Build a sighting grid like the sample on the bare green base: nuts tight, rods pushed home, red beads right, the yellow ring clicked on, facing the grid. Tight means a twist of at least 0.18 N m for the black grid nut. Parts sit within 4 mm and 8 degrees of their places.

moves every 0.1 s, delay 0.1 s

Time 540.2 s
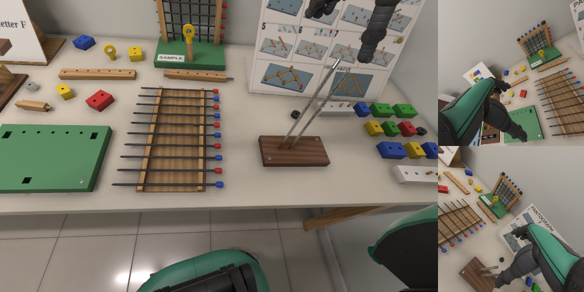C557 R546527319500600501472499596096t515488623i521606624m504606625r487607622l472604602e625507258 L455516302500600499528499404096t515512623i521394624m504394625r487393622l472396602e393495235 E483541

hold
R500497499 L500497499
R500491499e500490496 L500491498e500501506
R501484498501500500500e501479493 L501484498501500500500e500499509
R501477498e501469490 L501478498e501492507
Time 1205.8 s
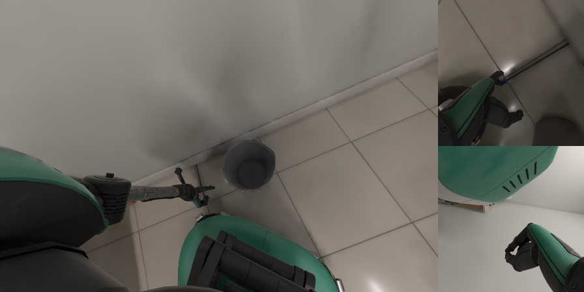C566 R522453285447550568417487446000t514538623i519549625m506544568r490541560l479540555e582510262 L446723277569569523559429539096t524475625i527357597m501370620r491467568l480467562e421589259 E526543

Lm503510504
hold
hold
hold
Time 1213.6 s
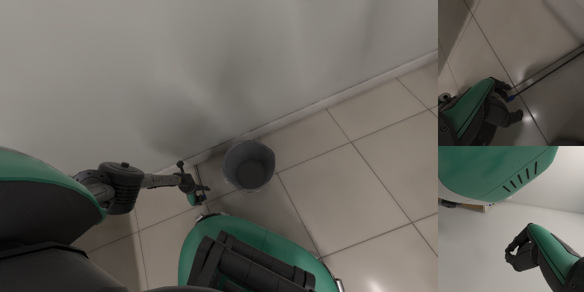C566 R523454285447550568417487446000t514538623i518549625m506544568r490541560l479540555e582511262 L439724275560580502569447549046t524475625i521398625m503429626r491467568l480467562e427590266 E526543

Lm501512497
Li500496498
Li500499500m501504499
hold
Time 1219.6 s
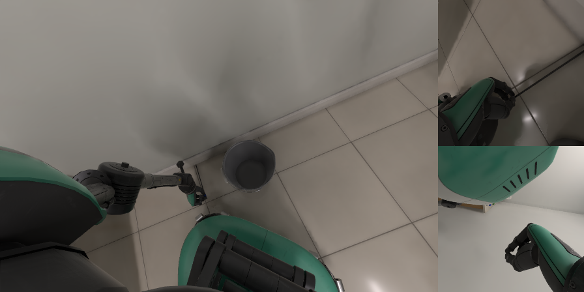C566 R523454285447550568417487446000t514538623i519549625m506544568r490541560l479540555e582511262 L439724275560580502569447549000t523441616i522422627m504435625r491467568l480467562e427590266 E526543

Lt501513506i500501500m500499500
Lt503514506
Lt503514506m500499500
Lt500514505i500499500
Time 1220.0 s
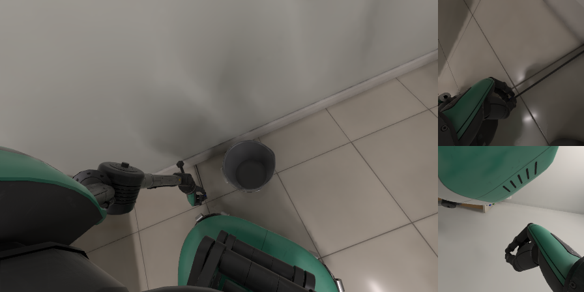C566 R523454285447550568417487446000t514538623i519549625m506544568r490541560l479540555e582511262 L439724275560580502569447549004t524448620i522422627m504436625r491467568l480467562e427590266 E526543

Lt497511504
Lt496507502i500501500
Li500501500m501500500
Lm501500500
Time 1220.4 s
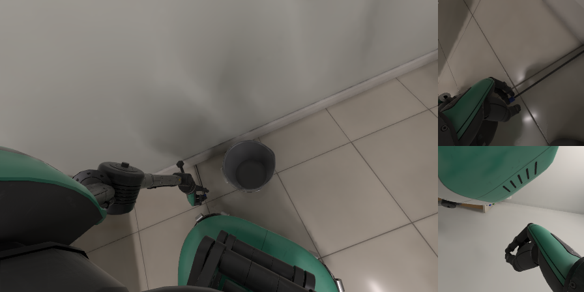C566 R523454285447550568417487446000t514538623i519549625m506544568r490541560l479540555e582511262 L439724275560580502569447549019t523462625i522421627m504435625r491467568l480467562e427590266 E526543

Lt500499500m501500500
Lm500499500
hold
Lm500499500
Lm500502501
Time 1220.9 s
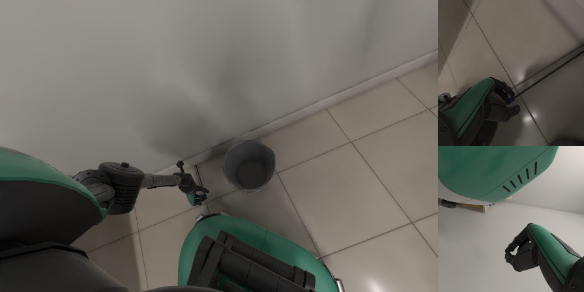C566 R523454285447550568417487446000t514538623i519549625m506544568r490541560l479540555e582511262 L439724275560580502569447549018t522462625i522422627m504436625r491467568l480467562e427590266 E526543

hold
hold
hold
hold
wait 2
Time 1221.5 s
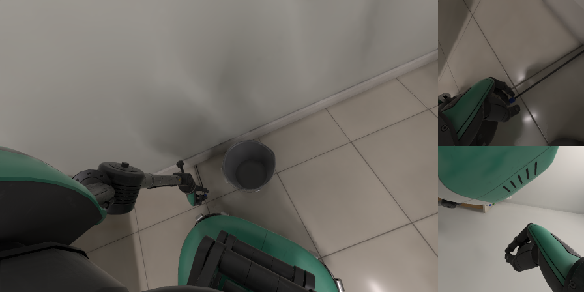C566 R523454285447550568417487446000t514538623i519549625m506544568r490541560l479540555e582511262 L439724275560580502569447549018t522462625i522422627m503438626r491467568l480467562e427590266 E526543

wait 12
Lt500502500
hold
hold
Ri499502500 Lm501509500
hold
Lm501507500
Ri500502500
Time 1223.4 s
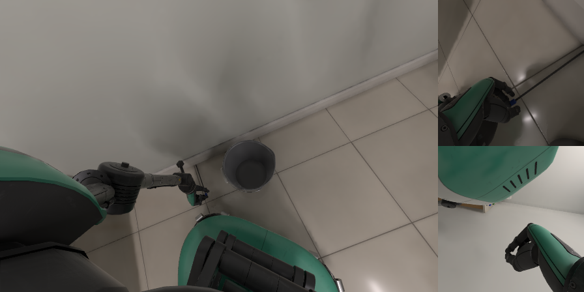C566 R523454285447550568417487446000t514538623i518549625m506544568r490541560l479540555e582511262 L439724275560580502569447549015t522464625i522422627m504445626r491467568l480467562e427590266 E526543

Ri500502500
Ri500502500
Ri500502500
Ri500502500
Ri500502500
Ri500502500
Ri500502500
Ri500502500
Ri500502500 Lt496500500
Ri500502500
Ri500502500
Ri500502500
Ri500502500
